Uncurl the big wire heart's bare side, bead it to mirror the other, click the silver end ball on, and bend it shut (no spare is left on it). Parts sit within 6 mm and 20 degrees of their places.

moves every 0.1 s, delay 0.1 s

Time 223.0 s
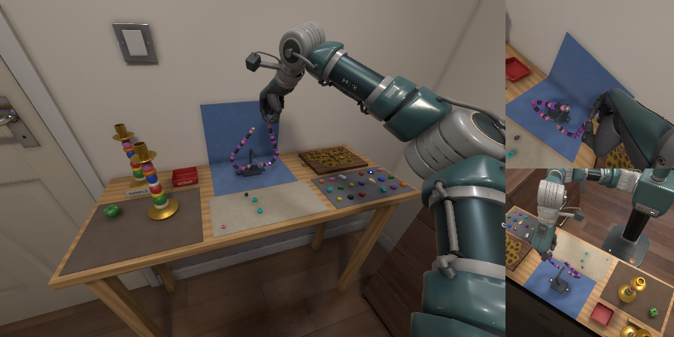C534 R513550385500600500462500593000t518535606i519557608m507544568r490540561l479539555e579535312 E482533

Ri501495498m500500497r500501498
R497500497t500502499i501496498m500501498l500501498
R494502496t500501499r499502499l500501499
R491504495i500497498m500500501r499501500l500500501
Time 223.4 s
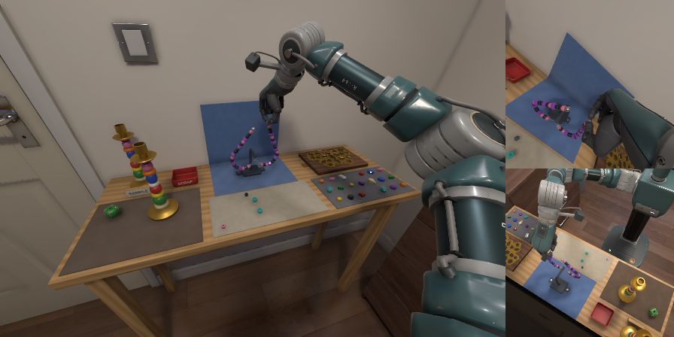C534 R512550384500600500462500593000t518536606i519557608m507544565r490541559l478540553e579535312 E482533

R488505495i500496498
R487506494t501502500l500500501
R487507494i501495498l501500499e497499501
R489507495t500502499m500500499r500500499
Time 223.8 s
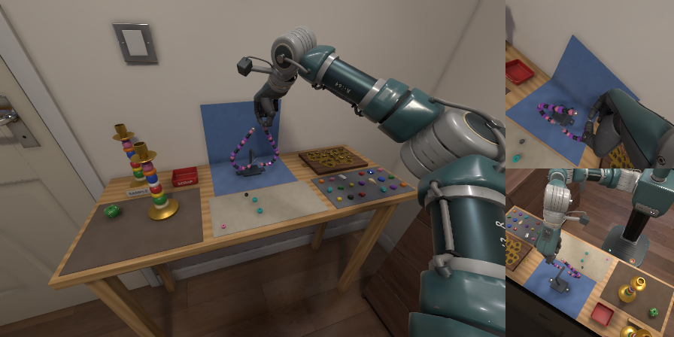C534 R508553383500600500462500593000t518536606i518557608m507544566r490542559l478541554e577535312 E482533

R490506495l501501499
R492506496i501495497r500501499
R494504497r500501499
R497502497m500500499
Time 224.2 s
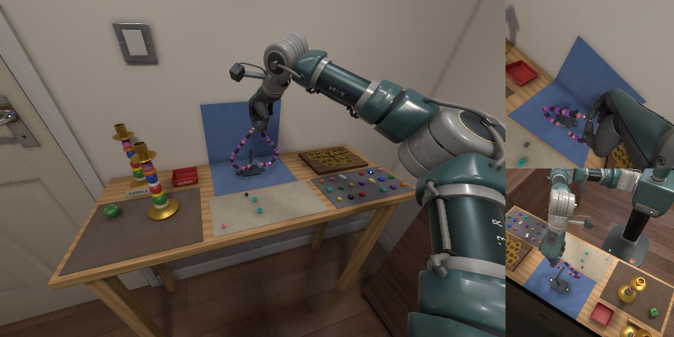C534 R504555382500600500462500593000t518536605i518557608m507544565r490542558l479541553e576535313 E482533

hold
Rt500502500
hold
Ri501496498
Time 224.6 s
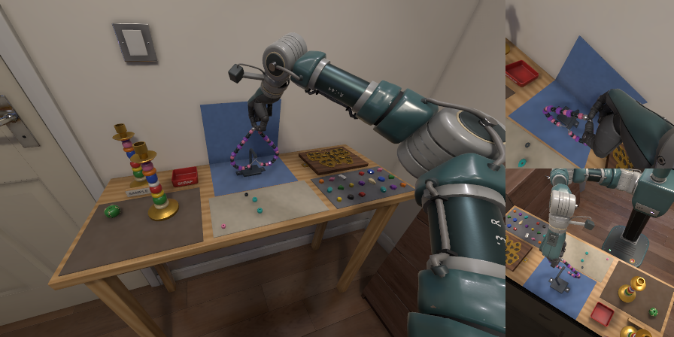C534 R504555382500600500462500593000t517536606i518557608m507544564r490542558l479541553e576535313 E482533

Rt500501500i500499500
Rt500499500i500501500
Rt500498500i500501500
Rt500497500i500502500
Rt500496500i500502500
Rt500494501i499507499m500500502r500499501l500499501
